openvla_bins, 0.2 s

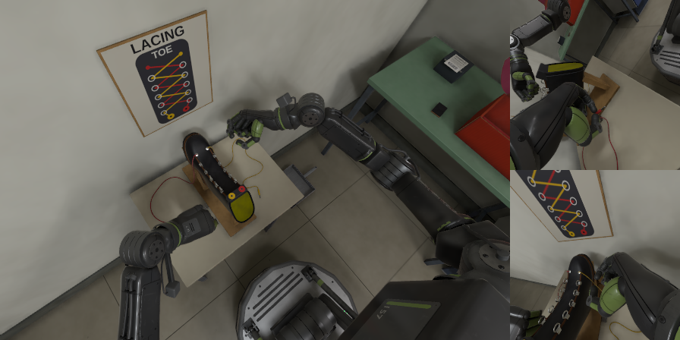R -60 -76 692, -64 73 24, -63 -67 39, 5, tips 17 32 106, 18 62 108, 6 44 74, -10 40 66, -21 39 60. L -151 156 702, -18 13 97, -91 35 -22, 0, tips 17 -36 106, 19 -53 107, 6 -44 64, -10 -42 58, -22 -41 53. Base. Camera 800, 11 -42 -90

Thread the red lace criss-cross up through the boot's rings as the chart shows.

115 137 133 127 127 129 14 128 128 128 128 128 128 128 128 128 128 128 128 128 128 128 124 123 120 135 117 102 1 128 128 128 128 129 128 128 128 128 128 128 128 128 128 128 128 128 128
